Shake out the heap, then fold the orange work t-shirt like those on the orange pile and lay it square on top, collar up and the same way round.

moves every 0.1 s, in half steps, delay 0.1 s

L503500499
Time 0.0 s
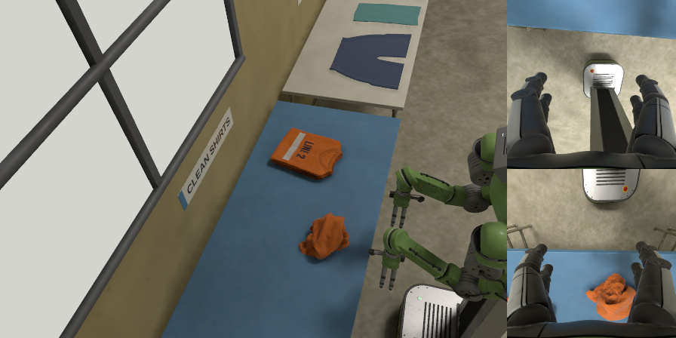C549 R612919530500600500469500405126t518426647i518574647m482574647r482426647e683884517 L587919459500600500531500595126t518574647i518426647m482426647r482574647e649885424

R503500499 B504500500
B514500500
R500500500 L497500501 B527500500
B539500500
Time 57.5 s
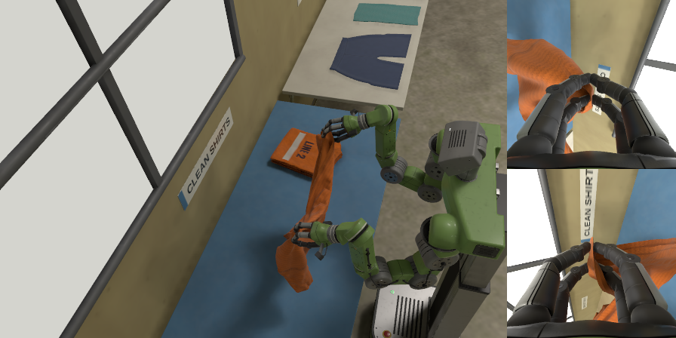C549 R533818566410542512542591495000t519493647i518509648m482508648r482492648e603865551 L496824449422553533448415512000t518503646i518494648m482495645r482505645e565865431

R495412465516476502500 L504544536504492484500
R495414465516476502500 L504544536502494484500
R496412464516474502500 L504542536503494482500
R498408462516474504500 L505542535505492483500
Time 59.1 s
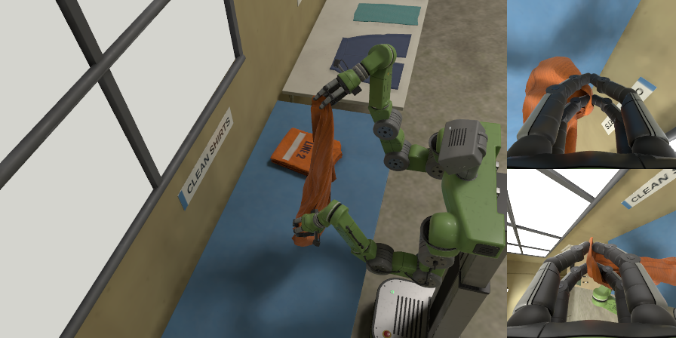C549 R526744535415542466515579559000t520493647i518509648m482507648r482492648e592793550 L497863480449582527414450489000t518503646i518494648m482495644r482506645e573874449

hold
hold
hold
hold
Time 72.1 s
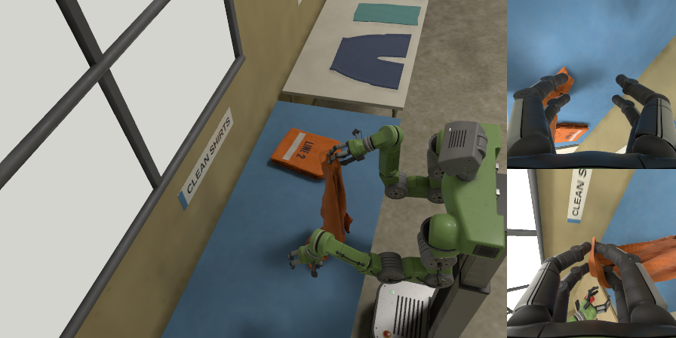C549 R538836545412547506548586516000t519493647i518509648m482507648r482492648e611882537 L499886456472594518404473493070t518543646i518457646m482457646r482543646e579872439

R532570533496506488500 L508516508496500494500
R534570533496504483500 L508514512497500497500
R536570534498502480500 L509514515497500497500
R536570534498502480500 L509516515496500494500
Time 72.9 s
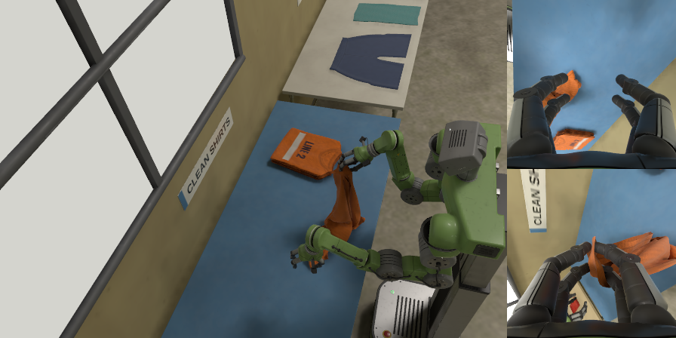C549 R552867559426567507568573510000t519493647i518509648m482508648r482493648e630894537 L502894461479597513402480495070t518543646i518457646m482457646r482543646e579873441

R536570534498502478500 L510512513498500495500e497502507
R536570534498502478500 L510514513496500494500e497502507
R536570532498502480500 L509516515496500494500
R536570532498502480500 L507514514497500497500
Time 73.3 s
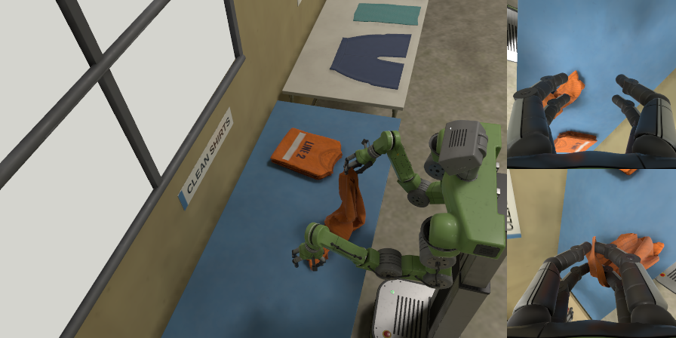C549 R560883567438578507578562508000t519493647i518509648m482508648r482493648e637895535 L503897464484598510401484495070t518543646i518457646m482457646r482543646e579874443

R536568534499502480500 L507512514497500497500
R536570534499502480500 L508514512496500494500
R536570534498502480500 L510514513496500494500
R534570533498502480500 L509514515498500495500
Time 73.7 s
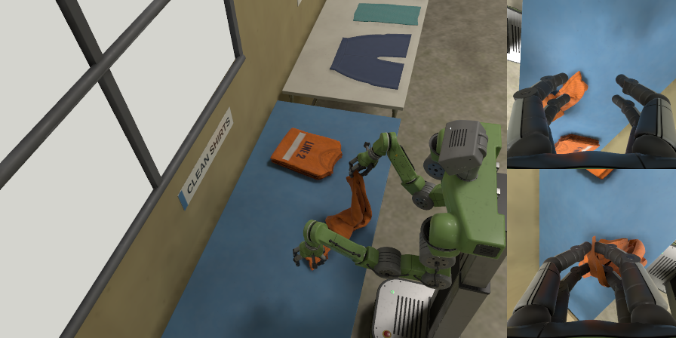C549 R568898574450586506586550506000t519493647i518509648m482508648r482493648e641897532 L505900467488599507401488496070t518543646i518457646m482457646r482543646e579874445

R534570533499502480500 L509514515498500495500
R533564531499502482500 L508512512497500497500
R523540518498502488500 L506508507
hold
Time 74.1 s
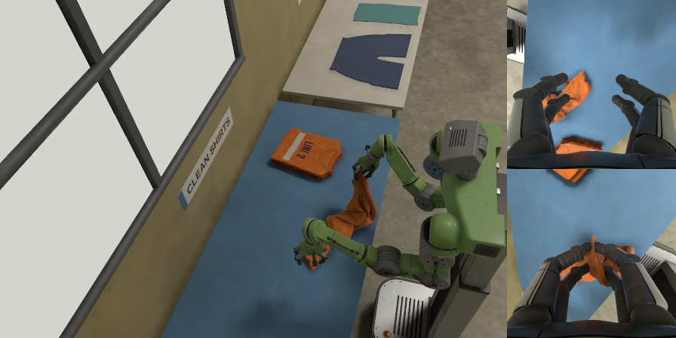C549 R575913581462592505592538504000t519494647i518509648m482508648r482493647e642898531 L506903470491599505401491496070t518543646i518457646m482457646r482543646e579875446

hold
hold
hold
hold
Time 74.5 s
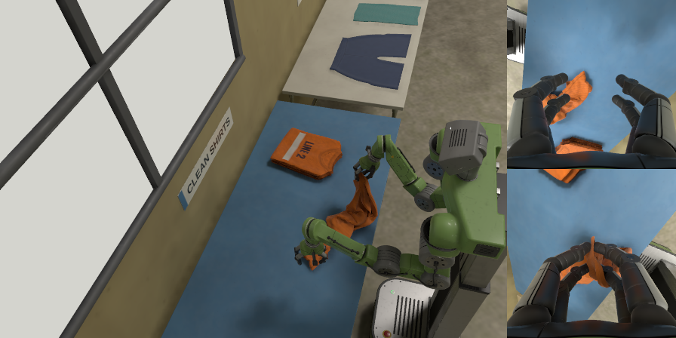C549 R575913581462593505593537504000t519494647i518509648m482508648r482493647e642898531 L506904470491599505401491496070t518543646i518457646m482457646r482543646e579875446

R500498500
hold
hold
hold
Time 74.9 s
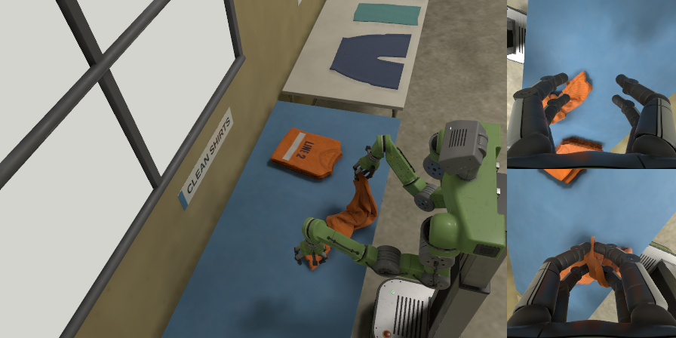C549 R575913581462592505593537504000t519494647i518509648m482508648r482493647e642898531 L506904470491599506401491496070t518543646i518457646m482457646r482543646e579875446

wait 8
L508508527499514497500t500499500m500501500
L515520558497530497500i500502500r500499500
L518526572496536498500i500501500
L519526570498534499500
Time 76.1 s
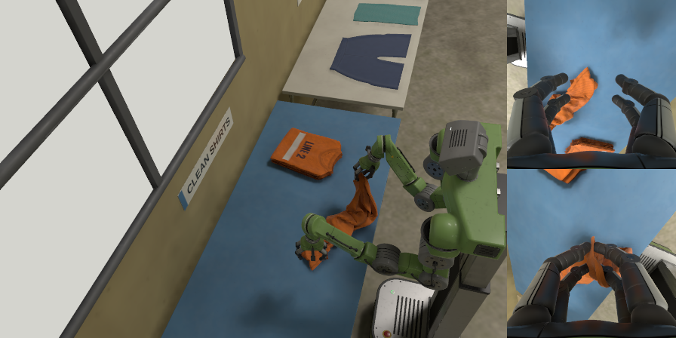C549 R575913581462592505593537504000t519494647i518509648m482508648r482493647e642898531 L509908479493600505401493513068t518543646i518458646m482458646r482542646e578876450

L519524570498534499500t500495500i500506500m500507500r500494500e501502529
L519524569498534499500t500499500i500501500m500501500r500499500e499498530
L519524569498534499500t500495500i500506500m500506500r500494500e498502532
L519524569498536499500t500500501i500499500m500499500r500501500e495502533
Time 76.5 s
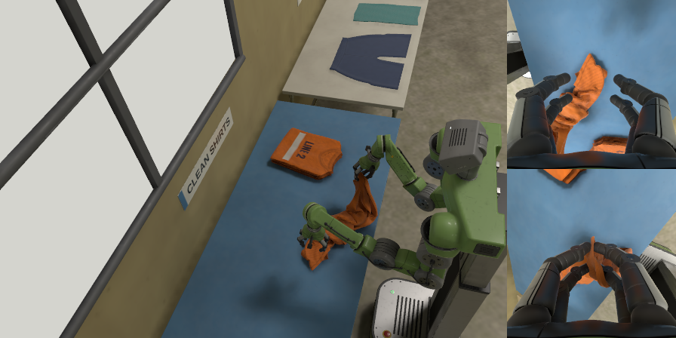C549 R575913581462592505593537504000t519494647i518509648m482508648r482493647e642898531 L512913495496600504408495538063t518540646i518461646m482461646r482539646e578876456

L517524568498536499500
L519524570498534499500t500501500i500498500m500499500r500501500
L519524570498534499500
L519524569498534499500t500499499i500501500m500501500r500499500
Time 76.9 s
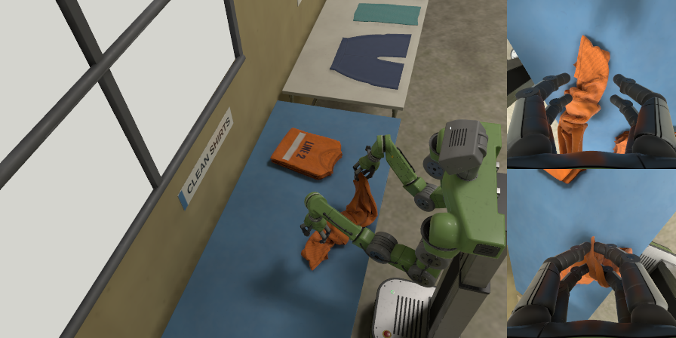C549 R575913581462592505593537504000t519494647i518509648m482508648r482493647e642898531 L516919510498600502421497561063t518539647i518461646m482461646r482539646e577876464

L517524568498534499500t500499500
L517524568498534499500
L517524568498534499500r500499500
L518524566498534499500
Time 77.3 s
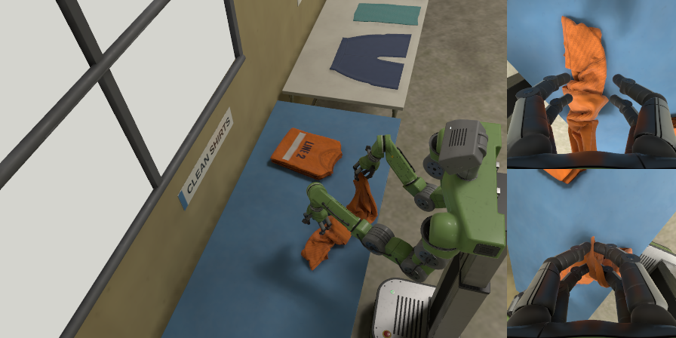C549 R575913581462592505593537504000t519494647i518509648m482508648r482493647e642898531 L519924526500600500439500579061t518539647i518461646m482462646r482539646e575875473

L520526562500530500500
L520530556502526501500
L521530550502524501500
L521530550502522501500
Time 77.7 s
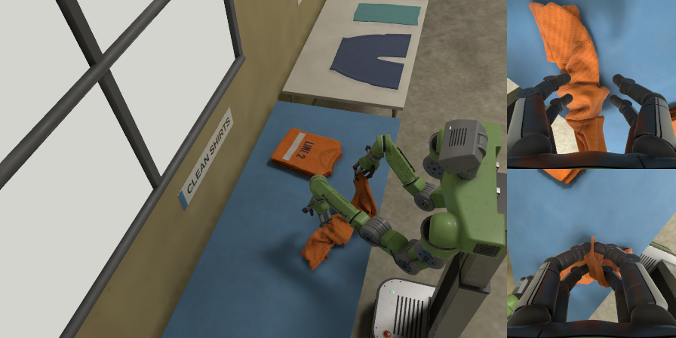C549 R575913582462592505593537504000t519494647i518509648m482508648r482493647e642898531 L524931539500600499457501590061t518538647i518461646m482462646r482538647e574875481

L521530550502522501500
L522530552502522501500
L520530551502522501500
L520530551502524501500
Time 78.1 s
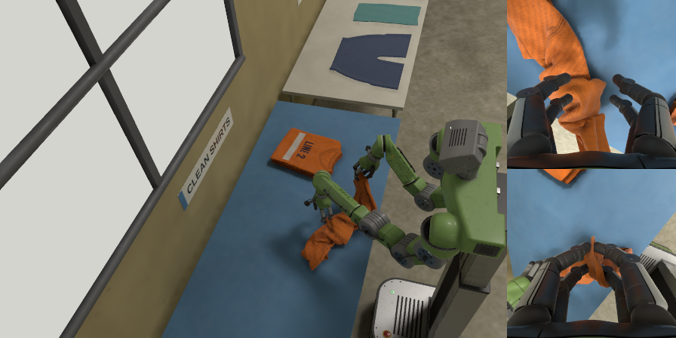C549 R575913582462592505593537504000t519494647i518509648m482508648r482493647e642898531 L528938550500600499473501596061t518538647i518461646m482462646r482538647e574873489

L521530550503524499500
L520528547502522501500
L514516529502512501500
L505504509502504501500
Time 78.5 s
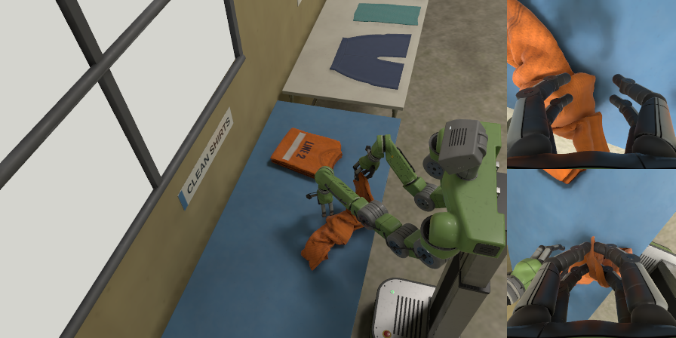C549 R575913582462592505593537504000t519494647i518509648m482508648r482493647e642898531 L532944560500600499487501599061t518538647i518462646m482462646r482538647e574869497

hold
hold
hold
hold
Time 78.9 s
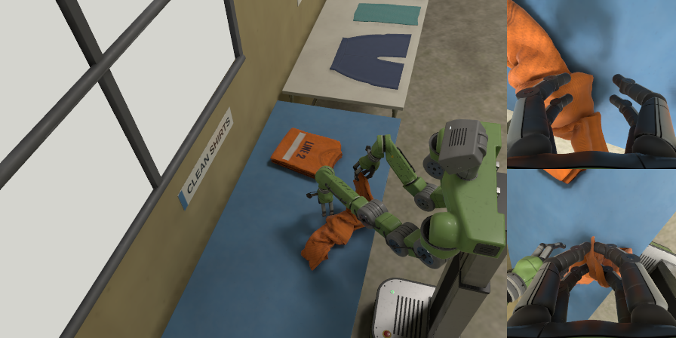C549 R575913581462592505593537504000t519494647i518509648m482508648r482493647e642898531 L531944560500600500487500599061t518538647i518462646m482462646r482538647e574870496

hold
L500498496
hold
hold
hold
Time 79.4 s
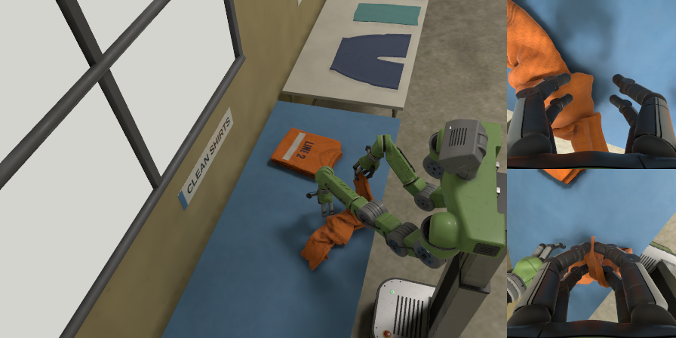C549 R575913582462592505593538504000t519494647i518509648m482508648r482493647e642898531 L531944560500600500487500599061t518538647i518462646m482462646r482538647e574870496

L512514498t500498500i500503500m500503500r500497500
L522530500t500491499i500512499m500512499r500488499
L525536502t500499500i500501500m500501500r500498500
L525534502t500489499i500514498m500515498r500485498
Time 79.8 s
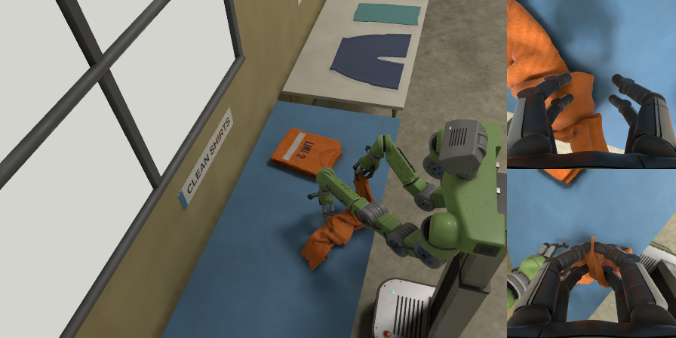C549 R575913582462592505593537504000t519494647i518509648m482508648r482493647e642898531 L534948560500600500487500599050t518534646i518467646m482467646r482532646e575872496

L523536501t500500501i500499501m500499501r500501501
L522534500
L518530499r500506501
L510528496
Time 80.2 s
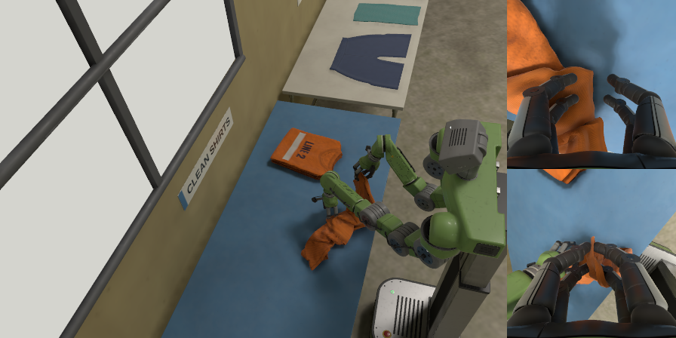C549 R575913582462592505593538504000t519494647i518509648m482508648r482493647e642898531 L538956561500600500487500599047t518532647i518469647m482469647r482531647e577875497

L503524497
L504524495m500499500
L504524495
L504526495m500499500
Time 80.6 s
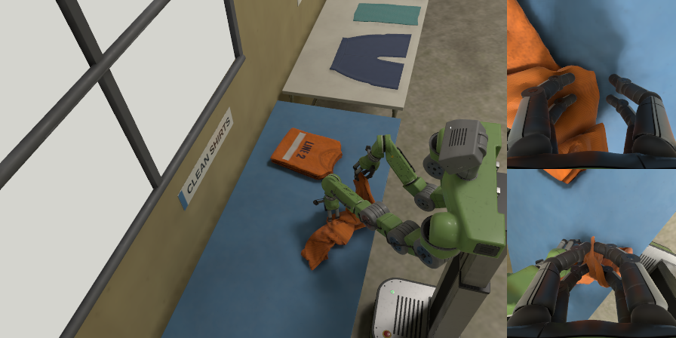C549 R575913582462592505593538504000t519494647i518509648m482508648r482493647e642898531 L539962561500600499487501599049t518533647i518468647m482468647r482533647e577875498

L503514499
Lm500499500
hold
hold
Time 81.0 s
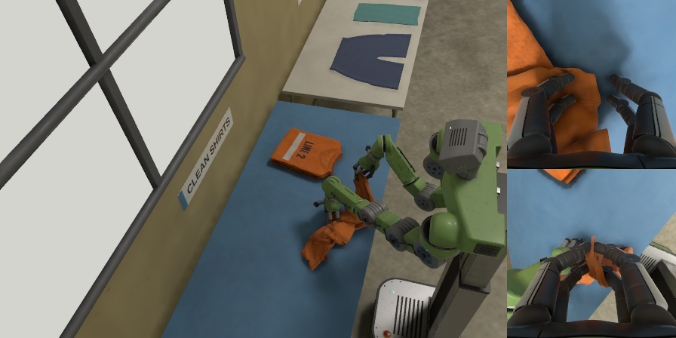C549 R575913582462592505593538504000t519494647i518509648m482508648r482493647e642898531 L540964561500600499487501599049t518533647i518467647m482467647r482533647e576874499

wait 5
Lt500498500i500501500m500501500r500499500
Lt500493498i500508498m500508498r500492498
Lt500495500i500504500m500504500r500496500
Lt500496499i500505499m500505499r500495499
Lt500488497i500516496m500516496r500484496
Lt500501500i500501500m500501500r500500501
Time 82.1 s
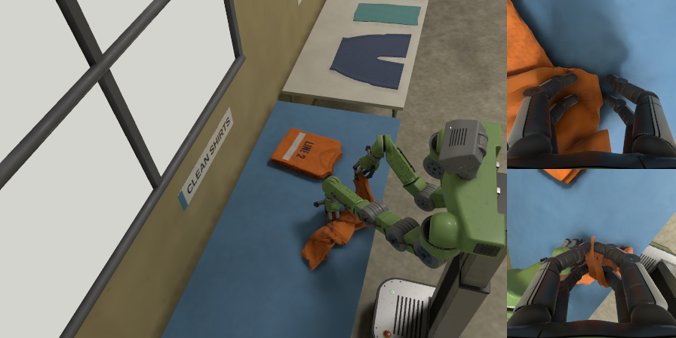C549 R575913582462592505593538504000t519494647i518509648m482508648r482493647e642898531 L540964561500600499487501599034t518525646i518475645m482474645r482525645e576874499

Lt500501501i500500501m500500501r500501501
Li500494503m500494503
Lt500500501i500498502m500498502r500499501
Lt500498499i500502500m500502500r500496499
Lt500490497i500514496m500514496r500485496
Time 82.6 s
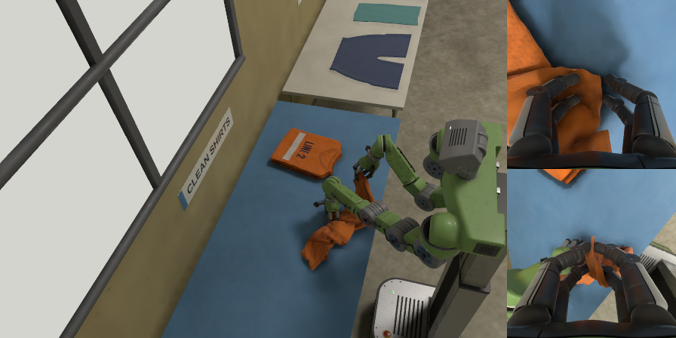C549 R575913582462592505593538504000t519494647i518509648m482508648r482493647e642898531 L540964561500600500487500599034t518526647i518475647m482475647r482525647e576874499

Lt500498500i500502500m500502500r500498500
Lt500492498i500511497m500511497r500490497
Lt500501502i500499502m500499502r500502502
Lt500498501i500501501m500502501r500498501
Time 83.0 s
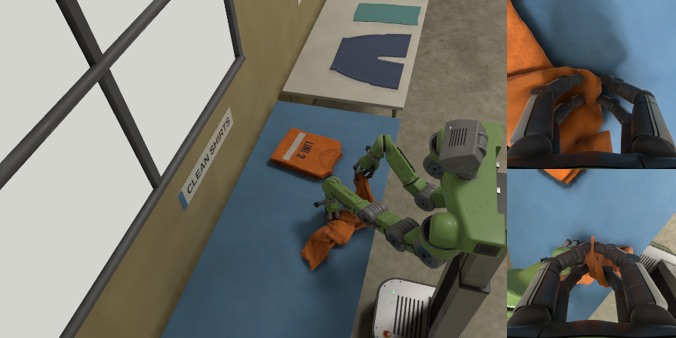C549 R575913582462592505593537504000t519494647i518509648m482508648r482493647e642898531 L540965561500600500487500599019t518519645i518484645m482484645r482516644e576875499

Lt500499501i500501502m500501502r500500502
Lt500496500m500503501r500497501
Lt500496501i500503501m500504501r500496501
Lt500496500i500504500m500505500r500496500
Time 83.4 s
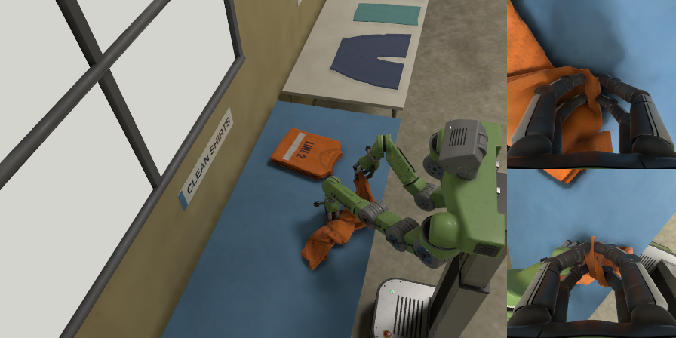C549 R575913582462592505593538504000t519494647i518509648m482508648r482493647e642898531 L540964561500600500487500599015t518516646i518485647m482485647r482514647e576875499

Lt500495500i500505500m500505500r500495500
Lt500494500i500505500m500506500r500494500
Li500505500m500506500r500494500
Lt500495500i500505500m500507499r500493499
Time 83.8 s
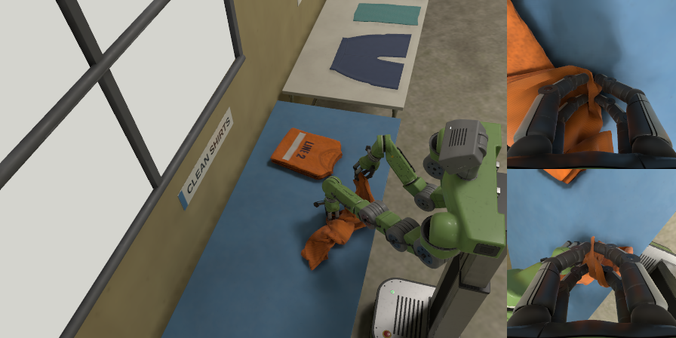C549 R575913582462592505593538504000t519494647i518509648m482508648r482493647e642898531 L540964561500600500487500599005t518510647i518489647m482489648r482511648e576874499

Lt500494500i500506500m500507499r500492499
Li500506500m500507499r500492499
Lt500493499i500505499m500508499r500492499
Lt500494497i500508496m500508496r500491496
